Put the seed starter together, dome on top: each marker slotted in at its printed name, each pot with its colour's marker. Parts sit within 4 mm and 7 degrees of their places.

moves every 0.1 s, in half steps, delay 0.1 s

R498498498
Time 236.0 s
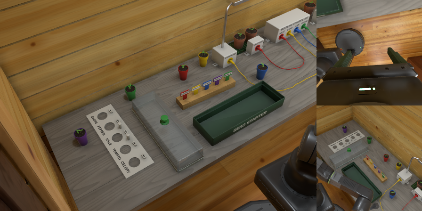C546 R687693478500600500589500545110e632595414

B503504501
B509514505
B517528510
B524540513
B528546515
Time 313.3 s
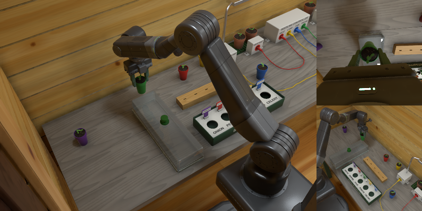C546 R473724499500600500585500552052e526620437

R615484482
R615484482
R615486482
R614486480
R612486480
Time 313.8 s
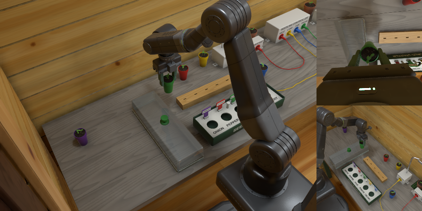C546 R504721495500600500585500552052e544607431

R612486480
R615486482
R615484482
R613484482
R612486480
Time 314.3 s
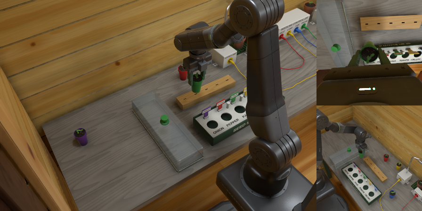C546 R534717491500600500585500552052e560599424

R612486480
R612486480
R613486482
R611492482
R597516486
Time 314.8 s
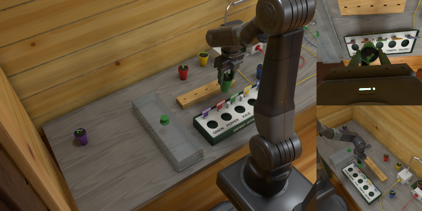C546 R564714486500600500585500552052e573595416

R577546489
R545578492
R520598498
R504592500
R500570500
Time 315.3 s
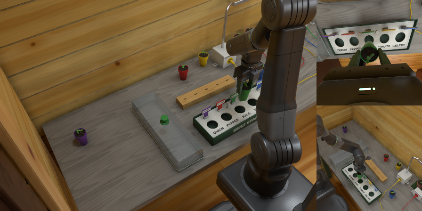C546 R581728483500600500585500552052e576597426

R498538498
hold
hold
hold
hold
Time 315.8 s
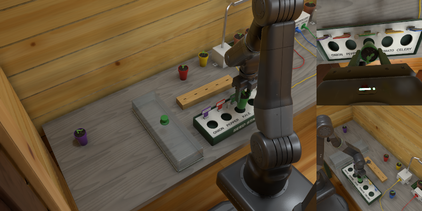C546 R580738483500600500585500552052e574601435

hold
hold
hold
R498500498
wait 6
R500520500
R500544500
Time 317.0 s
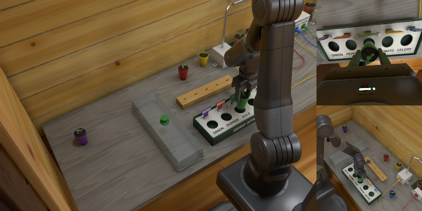C546 R580739483500600500585500552052e574601435

R500558498
R500556498
R500544498
R500530498
R500514498
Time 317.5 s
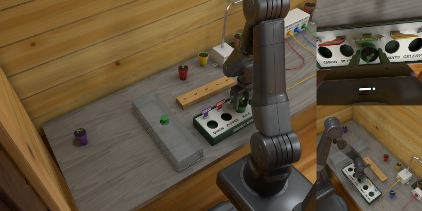C546 R580752484500600500585500552052e571608447

hold
hold
R500498498500500500513
hold
hold
hold
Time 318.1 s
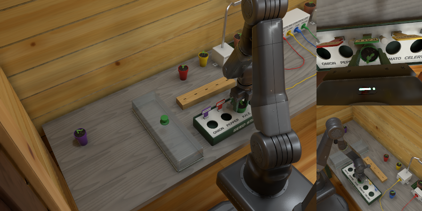C546 R580754484500600500585500552053e571609449

R500498498
hold
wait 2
R500468498
R500436500500500500503
R495416511
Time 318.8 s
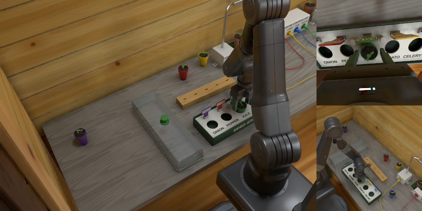C546 R580749484500600500585500552065e571608447

R491418525
R480444555
R474474582
R467496597
R466506601
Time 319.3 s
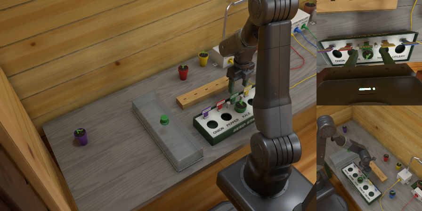C546 R576735497500600500585500552068e572603438

R466510601
R468510601
R468508599
R468508599
R468508599
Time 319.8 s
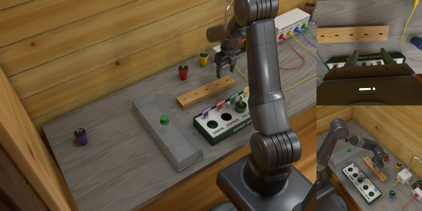C546 R566737524500600499585500552068e567614455

R468510599
R466510599
R466508599
R468508599
R468508599
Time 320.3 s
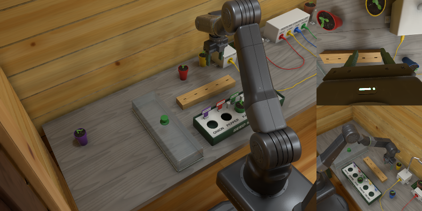C546 R557740551500600499585500552068e562630472

R468508599
R467508595
R473506580
R481504559
R490498531
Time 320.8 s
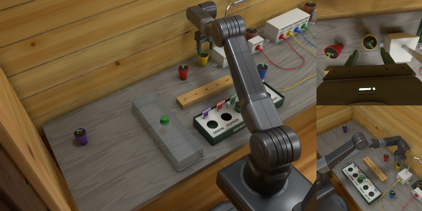C546 R549743575500600499585500552068e557654486

hold
hold
hold
R500500498
hold
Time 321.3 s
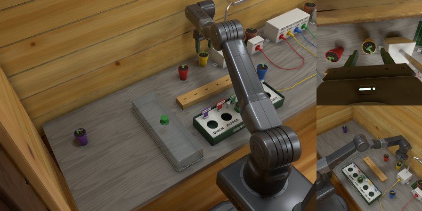C546 R549743578500600500585500552068e556660489

hold
R500498496
hold
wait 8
R500496496
hold
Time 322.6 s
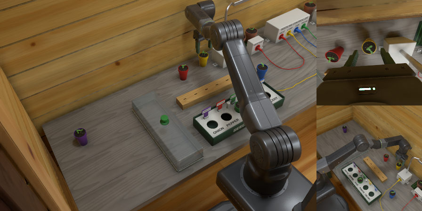C546 R549743578500600500585500552068e556660489

hold
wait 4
R500526498
R500554500
R500560500
R500542500
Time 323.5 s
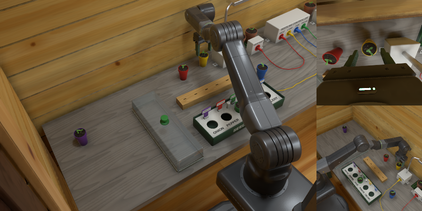C546 R549749578500600499585500552068e556662490

R502522498
hold
R500498496
R500498496502500500482
hold
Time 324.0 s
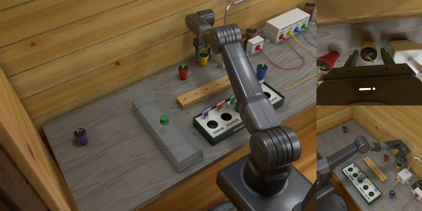C546 R549755578500600500585500552068e556665491

hold
hold
hold
hold
R505478487
R514456470
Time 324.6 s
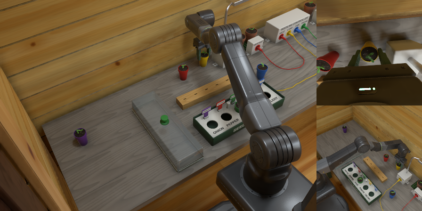C546 R549755578500600500585500552052e556665490

R529446444
R543450422
R550454411
R549456407
R549458407
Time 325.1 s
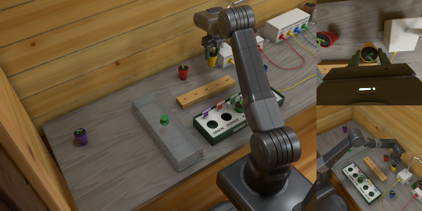C546 R559742561500600501585500552052e561642480

R549456409
R551456409
R549458407
R549458407
R549458409
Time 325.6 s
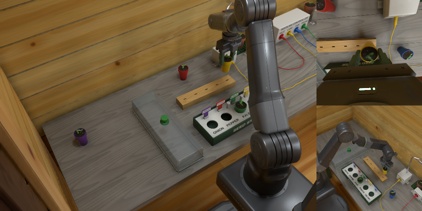C546 R572732537500600501585499552052e569620463

R549458409
R551458409
R551456409
R549458409
R549460407
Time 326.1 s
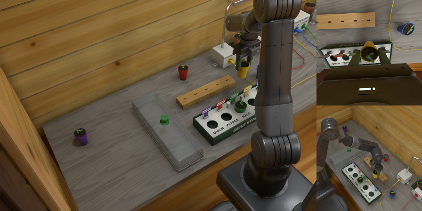C546 R586721513500600501585500552052e577605443

R548468412
R541496424
R531532444
R516570470
R505592489
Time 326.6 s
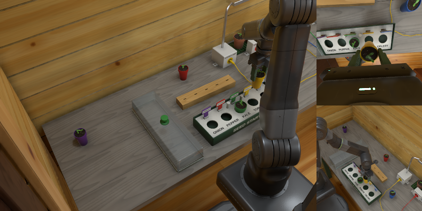C546 R597721494500600501585500552052e582598428

R500588498
R500566498
R500534498
R500510498
hold
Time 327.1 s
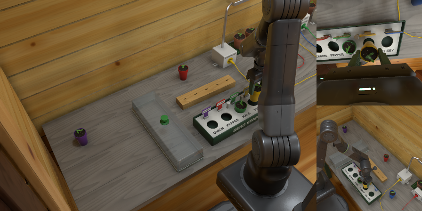C546 R597738494500600500585500552052e582604442

hold
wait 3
R498522498
R496544498
R498558498
R500554498
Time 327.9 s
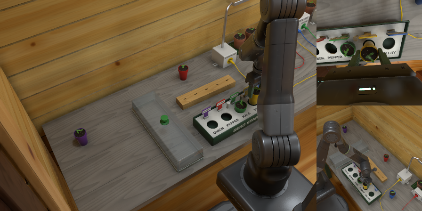C546 R597744494500600500585500552052e581606446

R500544496
R500528496
R500514498
hold
R500498498
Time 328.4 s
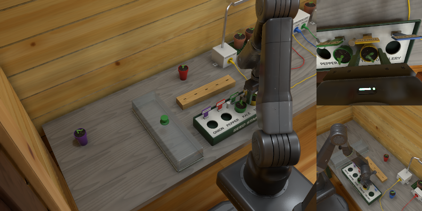C546 R597753494500600500585500552052e581612454

hold
R500498496500500500513
hold
hold
hold
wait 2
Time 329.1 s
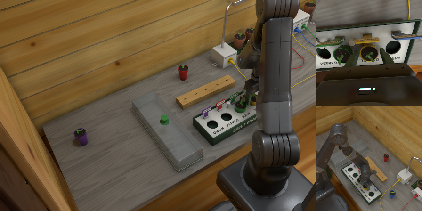C546 R597753494500600500585500552065e581612454

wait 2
R498466498
R500432502500500500503
R506412513
R514418533
R526446563
R537480588
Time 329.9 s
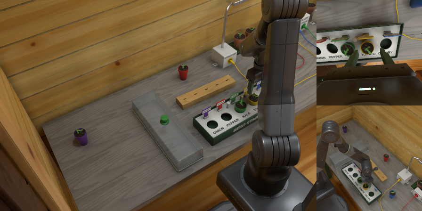C546 R598737497500600500585500552065e582605443

R543504602
R545512603
R543512602
R543512602
R543512602
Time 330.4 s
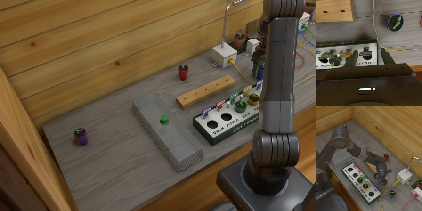C546 R609737523500600500585500552068e588615458

R542514598
R534520578
R523524554
R511516527
hold
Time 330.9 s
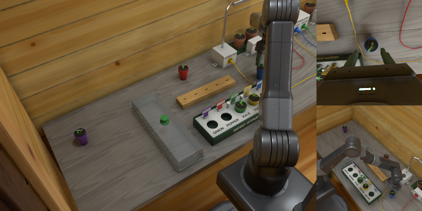C546 R618742546500600500585500552068e593630474

hold
hold
hold
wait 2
R498526496
R498552496
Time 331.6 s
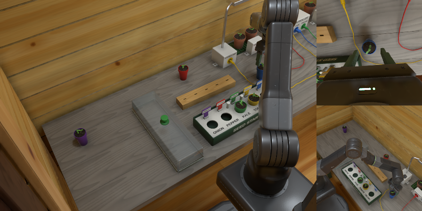C546 R619743547500600500585500552068e593631475

R500560498
R500544498
R500524496
hold
hold
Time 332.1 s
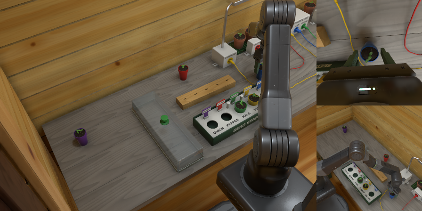C546 R618755547500600500585500552068e594637479

R500496498500500500482
hold
hold
hold
hold
hold
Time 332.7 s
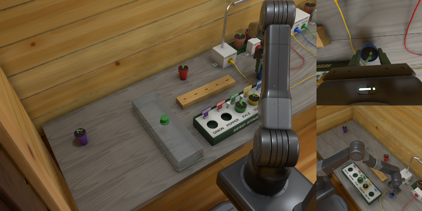C546 R618755547500600500585500552052e594637479

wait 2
R500468498
R499436494
R498410484
R497402474
R495402458
R491410443
